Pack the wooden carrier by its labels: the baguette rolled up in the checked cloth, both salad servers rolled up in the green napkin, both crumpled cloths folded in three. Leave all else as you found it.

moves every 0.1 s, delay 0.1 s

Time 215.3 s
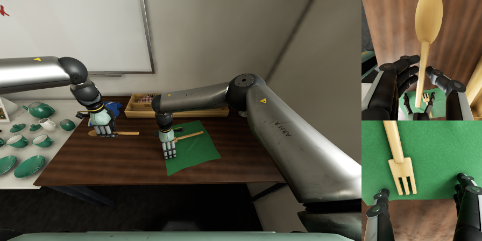C546 R483650346500600500524500403126t500424645i523574647m500574647r477574646e545546319 L418616343500600500499500600012t500516645i523488646m500487646r477487646e379523284 E500546

R495501497500507499500
R494501497499507500500
R494502497499507501500t500501500
R495502497499507500500
R495501497499507500500t500502500
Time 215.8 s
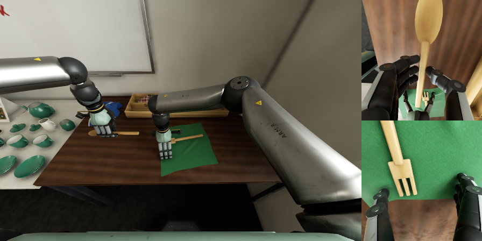C546 R480650346500600500513500401126t500424645i523574647m500574646r477574646e543547319 L418616343500600500499500600012t500516645i523488646m500487646r477487646e379523284 E500546

R495501498500507500500
R495501498500506500500
R496501498499505500500t500502501r500499501
R497501498500504500500
R498501498
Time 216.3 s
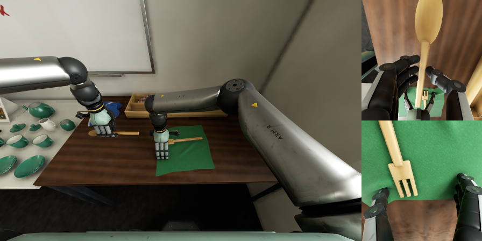C546 R478650345500600500502500400126t500425644i523574647m500574646r477574647e540548318 L418616343500600500499500600012t500516645i523488646m500487646r477487646e379523284 E500546

hold
Rt500501501
hold
R500500498t500503501i500498500m500498500r500497500
R501493498t500506500i500495500m500494500r500494500
R502484499t500510500i500492500m500491500r500491500 L502499499
R503479499t500511500i500490500m500490500r500490500 L504498499
